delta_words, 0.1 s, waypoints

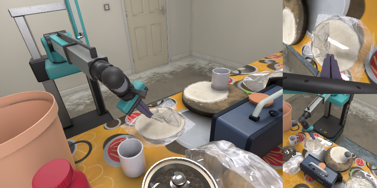R -23 445 591, 36 87 34, -63 50 -59, 2. Camera 1246, -6 50 87, 99 12 0

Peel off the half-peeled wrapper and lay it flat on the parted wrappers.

R right 2 away 2 tipaway 0 close 2
